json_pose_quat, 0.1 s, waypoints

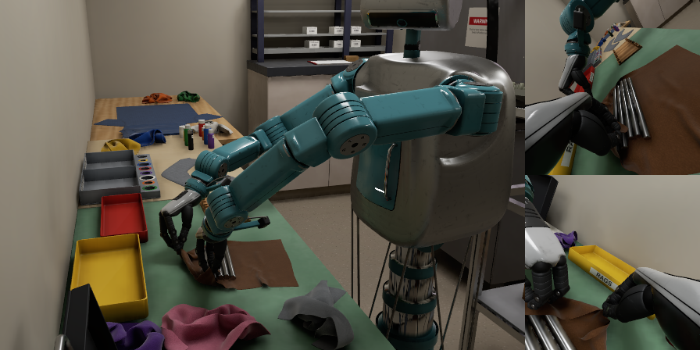R 628 -47 45, 6 36 -93, 97 20 14, 0, tips 14 43 125, 21 50 125, 5 47 126. L 565 61 29, 1 -5 -100, -25 97 -5, 0, tips 17 -42 121, 21 -56 123, 4 -58 124. Base. Camera 749 1102 589, -27 -91 -31, -96 28 0
{"right": {"position": [0.628, -0.047, 0.045], "rotation": [0.090, -0.613, -0.768, -0.164], "gripper": 0.000, "thumb": [0.014, 0.043, 0.125], "index": [0.021, 0.050, 0.125], "middle": [0.005, 0.047, 0.126]}, "left": {"position": [0.565, 0.061, 0.029], "rotation": [0.003, -0.128, 0.991, -0.025], "gripper": 0.000, "thumb": [0.017, -0.042, 0.121], "index": [0.021, -0.056, 0.123], "middle": [0.004, -0.058, 0.124]}, "base": [0.000, 0.000, 0.000]}

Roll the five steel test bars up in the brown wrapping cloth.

{"right": {"position": [0.628, -0.047, 0.043], "rotation": [0.089, -0.613, -0.768, -0.164], "thumb": [0.017, 0.057, 0.120], "index": [0.020, 0.039, 0.122], "middle": [0.005, 0.042, 0.123]}, "left": {"rotation": [0.004, -0.130, 0.991, -0.027], "gripper": 0.001, "thumb": [0.017, -0.043, 0.121], "index": [0.021, -0.055, 0.122], "middle": [0.004, -0.057, 0.123]}}
